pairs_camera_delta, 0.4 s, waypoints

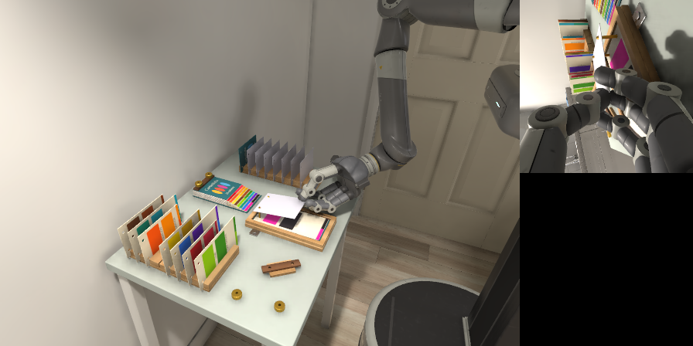R 125 66 893, -89 46 -8, 36 78 51, 0, tips 0 -6 174, 30 -5 173, 0 12 179, -30 -4 173. Base. Camera 599, -1 -85 -53

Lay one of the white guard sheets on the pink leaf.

position x=-4 y=+6 z=+4 rotation rx=-2.5 ry=+3.5 rz=-5.6 thumb thumb_x=+0 thumb_y=+13 thumb_z=-7 index index_x=+0 index_y=+0 index_z=+0 middle middle_x=+0 middle_y=-22 middle_z=-10 ring ring_x=+0 ring_y=+0 ring_z=+0 | base forward=+0 left=+0 turn_left=+0.0
